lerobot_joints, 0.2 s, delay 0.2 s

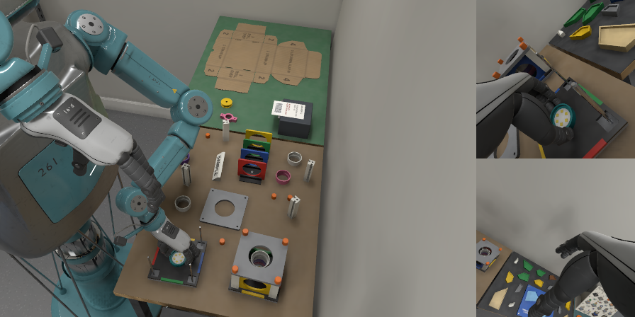R joints 119 32 -61 104 85 -115 68, 413 -138 592, 0 0 -100, 100 0 0, 96, tips 15 -12 123, 21 106 124, 4 106 125. L joints 58 15 -108 105 12 -88 111, 362 21 33, 1 -1 -100, -100 -9 -1, 43, tips 15 -16 124, 21 -74 126, 4 -73 125. Torso joints 394. Base. Camera 663 -356 997, -23 61 -76, 92 39 3
{"right_j1.pos": 119.4, "right_j2.pos": 31.8, "right_j3.pos": -60.5, "right_j4.pos": 103.6, "right_j5.pos": 85.4, "right_j6.pos": -114.8, "right_j7.pos": 68.2, "right_grip.pos": 100, "right_thumb_x.pos": 15.0, "right_thumb_y.pos": -12.0, "right_thumb_z.pos": 123.1, "right_index_x.pos": 21.2, "right_index_y.pos": 105.6, "right_index_z.pos": 124.3, "right_middle_x.pos": 4.0, "right_middle_y.pos": 106.3, "right_middle_z.pos": 125.3, "left_j1.pos": 57.9, "left_j2.pos": 15.3, "left_j3.pos": -107.9, "left_j4.pos": 104.5, "left_j5.pos": 11.8, "left_j6.pos": -87.6, "left_j7.pos": 111.3, "left_grip.pos": 45, "left_thumb_x.pos": 15.4, "left_thumb_y.pos": -15.6, "left_thumb_z.pos": 124.2, "left_index_x.pos": 21.2, "left_index_y.pos": -74.0, "left_index_z.pos": 125.7, "left_middle_x.pos": 3.7, "left_middle_y.pos": -73.0, "left_middle_z.pos": 125.4, "t1.pos": 394.2, "forward.pos": 0.0, "left.pos": 0.0, "turn_left.pos": 0.0}

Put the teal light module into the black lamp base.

{"right_j1.pos": 119.4, "right_j2.pos": 31.8, "right_j3.pos": -60.5, "right_j4.pos": 103.6, "right_j5.pos": 85.4, "right_j6.pos": -114.8, "right_j7.pos": 68.2, "right_grip.pos": 100, "right_thumb_x.pos": 15.0, "right_thumb_y.pos": -12.0, "right_thumb_z.pos": 123.1, "right_index_x.pos": 21.2, "right_index_y.pos": 105.6, "right_index_z.pos": 124.3, "right_middle_x.pos": 4.0, "right_middle_y.pos": 106.3, "right_middle_z.pos": 125.3, "left_j1.pos": 57.9, "left_j2.pos": 15.2, "left_j3.pos": -108.0, "left_j4.pos": 104.4, "left_j5.pos": 11.7, "left_j6.pos": -87.6, "left_j7.pos": 111.3, "left_grip.pos": 62, "left_thumb_x.pos": 15.4, "left_thumb_y.pos": -6.9, "left_thumb_z.pos": 124.1, "left_index_x.pos": 21.6, "left_index_y.pos": -82.1, "left_index_z.pos": 125.7, "left_middle_x.pos": 3.7, "left_middle_y.pos": -81.3, "left_middle_z.pos": 125.3, "t1.pos": 394.2, "forward.pos": 0.0, "left.pos": 0.0, "turn_left.pos": 0.0}
